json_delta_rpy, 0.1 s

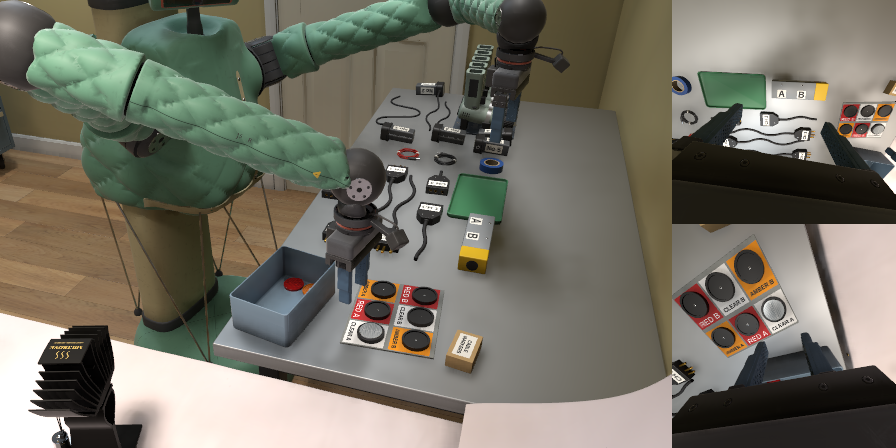R 710 -435 107, -1 -1 -100, -3 -100 1, 47. L 832 -13 268, 0 0 -100, 0 -100 0, 110. Camera 1072 -1183 744, -40 75 -52, 88 47 0

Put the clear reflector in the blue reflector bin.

{"right": {"position": {"x": 5.0, "y": 3.3, "z": -7.1}}, "left": {"position": {"x": 0.4, "y": -0.6, "z": -0.3}}}
